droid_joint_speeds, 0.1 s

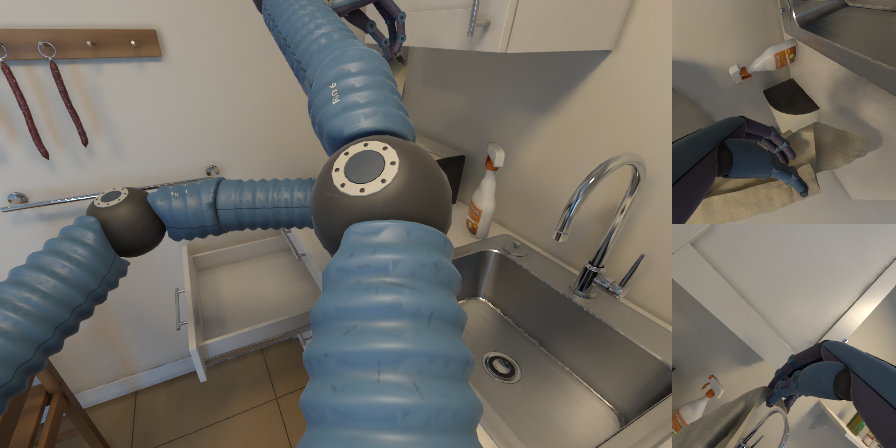R joints 130 -11 -97 29 -145 101 -109, 965 -4 1419, 38 -55 -74, 43 -61 67, 1, tips 15 34 144, 23 50 142, 6 50 142, -10 45 137. L joints 111 12 -91 83 31 -93 13, 917 -13 1114, 45 79 -42, -87 50 0, 32, tips 15 -17 144, 23 -64 142, 6 -65 142, -10 -65 137. Torso joints 240. Camera 241 -167 1457, 80 31 -51, 36 -93 0

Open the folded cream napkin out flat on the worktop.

[0.00, 0.00, 0.00, 0.00, 0.00, 0.00, 0.00, 1.00, 0.000, 0.000, 0.000, 0.000, 0.000, 0.000, 0.000, 0.000, 0.000, 0.000, 0.000, 0.000, -0.01, 0.10, 0.02, 0.07, -0.02, 0.02, -0.03, 0.75, 0.001, 0.011, 0.000, 0.000, 0.000, 0.000, 0.000, 0.013, 0.000, 0.000, 0.000, 0.000, 0.000]
